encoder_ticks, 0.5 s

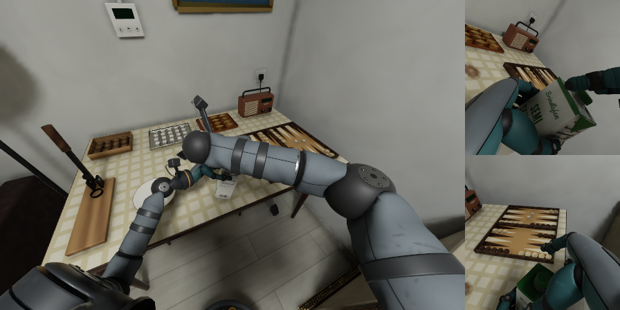R joints 94 -17 -88 78 43 -106 152, 484 164 254, 49 35 -80, 61 -79 2, 96, tips 15 -9 123, 23 100 126, 6 103 125, -10 40 66, -22 39 60. L joints -3 23 14 110 76 -47 30, 479 184 164, 35 -90 -27, -93 -35 -4, 62, tips 16 -9 125, 21 -85 125, 5 -86 125, -12 -87 122, -27 -86 109. Torso joints 693. Camera 131 34 580, 69 27 -68, 36 -93 0
3117,1860,1044,2935,2539,847,3773,96,15,-9,123,23,100,126,6,103,125,-10,40,66,-22,39,60,2011,2312,2205,3299,2917,1518,2391,62,16,-9,125,21,-85,125,5,-86,125,-12,-87,122,-27,-86,109,693

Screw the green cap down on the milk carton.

3140,2036,1077,3030,2661,1123,3289,49,15,19,125,23,81,126,6,78,125,-10,40,65,-21,39,60,2009,2313,2205,3295,2917,1516,2389,47,13,-25,123,20,-80,125,5,-82,125,-12,-85,121,-28,-81,110,693
